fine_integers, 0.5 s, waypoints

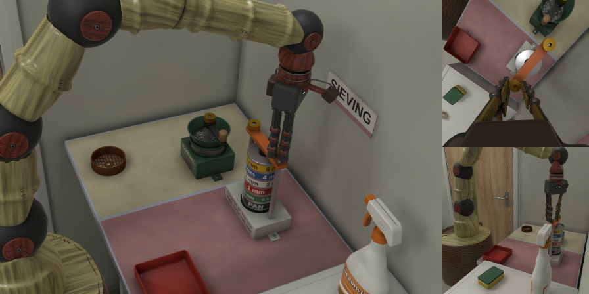R 600 -45 261, 0 0 -100, 82 58 0, 27. Camera -75 -809 1088, 43 64 -64, 86 -51 7
59960,-4467,26102,-14422,-27877,60,2741

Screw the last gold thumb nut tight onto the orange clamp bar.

60112,-4493,25149,-8987,-30023,46,2206
